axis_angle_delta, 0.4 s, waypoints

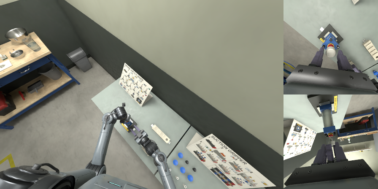R 287 102 215, 47 78 -42, -85 52 0, 30. L 340 190 215, 0 0 -100, 8 -100 0, 45. Base. Head 15 64. Camera 220 16 1032, 42 11 -90, 26 -97 0

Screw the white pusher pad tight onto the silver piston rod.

left position: -0.1 0.0 0.3; rotation: 0.00 -0.01 1.00 3.5; gripper: 4.5
head: 0.1 0.0
